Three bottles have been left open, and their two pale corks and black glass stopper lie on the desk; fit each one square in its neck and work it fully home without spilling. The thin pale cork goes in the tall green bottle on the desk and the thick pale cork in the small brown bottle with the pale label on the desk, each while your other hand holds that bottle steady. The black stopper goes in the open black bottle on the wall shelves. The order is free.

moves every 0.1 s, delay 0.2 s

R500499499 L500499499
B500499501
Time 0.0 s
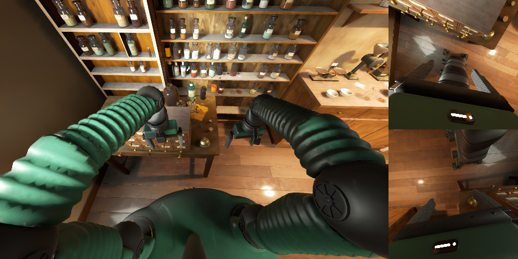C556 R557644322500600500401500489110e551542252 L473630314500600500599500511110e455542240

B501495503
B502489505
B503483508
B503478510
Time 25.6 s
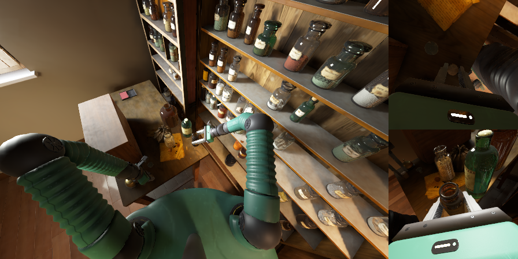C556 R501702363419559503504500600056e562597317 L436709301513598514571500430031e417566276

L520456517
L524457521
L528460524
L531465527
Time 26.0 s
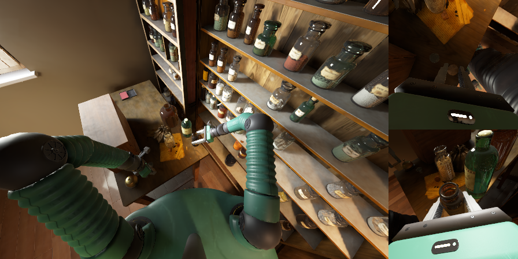C556 R500702363419559503504500600056e562597317 L441694306513598514571500430031e432554268

L533470530
L535474532
L537477532
L538481533
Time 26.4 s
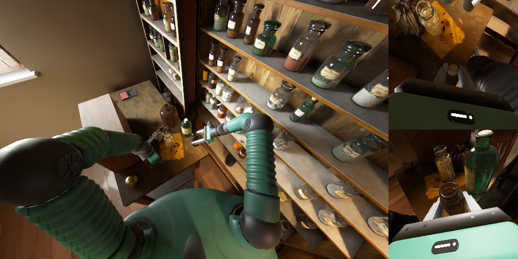C556 R500702363419559503504500600056e562597317 L456678319513598513571500430031e447548263

L538485534e518508517
L539490534
L540493535
L540496535
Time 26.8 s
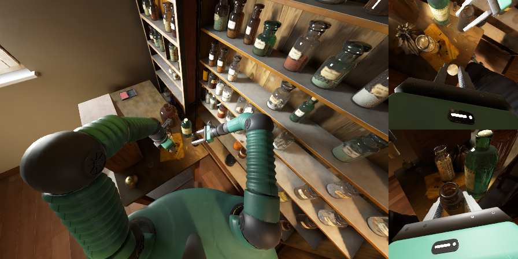C556 R500702363419559504504500600056e562597317 L472671333513598513571500430031e454550266

L540499535
L539503534501499499500
L538507534
L535511532
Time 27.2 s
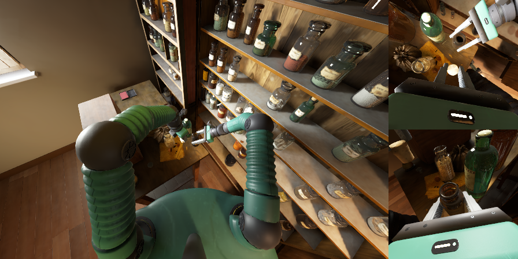C556 R500702363419559503504500600056e562597317 L488671348513598513571500430031e462556276

L531512528501500500500
L523510521
L515508514
L508504507
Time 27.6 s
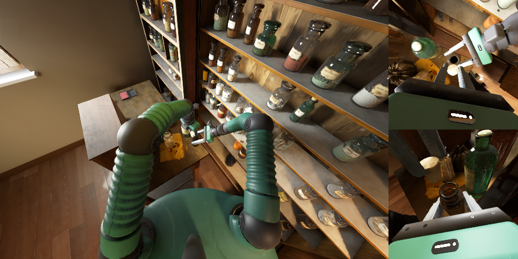C556 R500702363419559503504500600056e561597317 L503675361513598513572500430031e470567287

L502501502
hold
hold
hold
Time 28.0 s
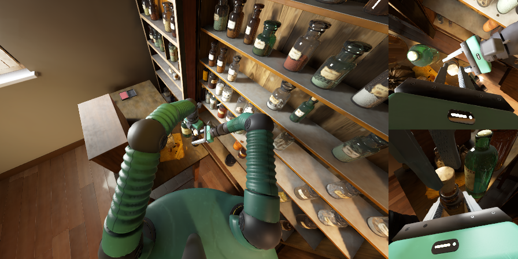C556 R500702363419559503504500600056e561597317 L506677364513598514572500430031e473572290

hold
hold
hold
L498498498
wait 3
L500500499
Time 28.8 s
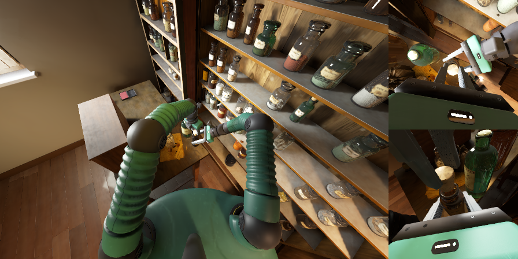C556 R500702363419559503504500600056e561597317 L506677364513598514572500430031e473572290

L500502500
L501505500
L500506499
L500508498
